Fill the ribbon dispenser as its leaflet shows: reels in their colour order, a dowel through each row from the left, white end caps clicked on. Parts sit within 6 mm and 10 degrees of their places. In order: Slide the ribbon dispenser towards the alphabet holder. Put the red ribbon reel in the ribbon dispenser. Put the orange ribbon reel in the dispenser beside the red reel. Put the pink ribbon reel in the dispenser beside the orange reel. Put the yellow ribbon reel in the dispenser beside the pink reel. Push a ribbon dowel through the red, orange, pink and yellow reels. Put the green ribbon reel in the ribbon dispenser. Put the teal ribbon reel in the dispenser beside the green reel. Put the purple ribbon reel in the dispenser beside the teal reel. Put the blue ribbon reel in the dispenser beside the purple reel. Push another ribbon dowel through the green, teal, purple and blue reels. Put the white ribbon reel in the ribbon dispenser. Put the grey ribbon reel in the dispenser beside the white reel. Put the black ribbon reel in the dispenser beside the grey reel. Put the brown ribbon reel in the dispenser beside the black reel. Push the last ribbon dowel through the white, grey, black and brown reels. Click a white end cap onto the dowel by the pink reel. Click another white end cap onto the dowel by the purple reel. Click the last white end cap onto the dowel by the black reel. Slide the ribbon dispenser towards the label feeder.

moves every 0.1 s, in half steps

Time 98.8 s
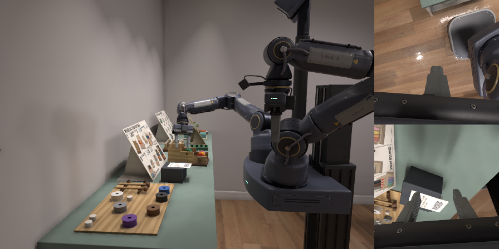C507 R492576585500592461594514531056e569511628 L558532414500600500543500590000e635487405

R475510384526470510500
R475510384526470511500
R475510379526470511500
R475510379527470514500
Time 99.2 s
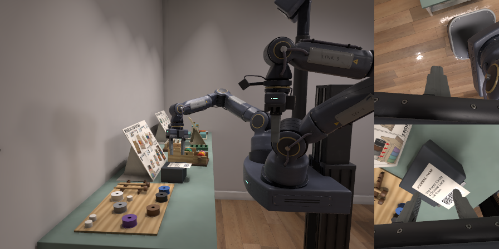C507 R486579559499598480583512554056e551506617 L558532413500600500543500590000e635487405

R474510381524470515500
R476510378523470517500
R474510381522472519500
R473510379522470519500
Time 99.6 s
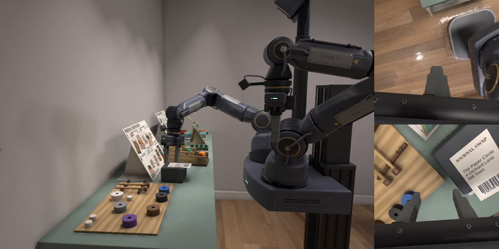C507 R479582532490599497567509574056e532504599 L558532413500600500543500590000e635487405

R473510379522470520500
R475510379521470522500e445510388
R475510379518470523500e454516388
R472512376517470525500
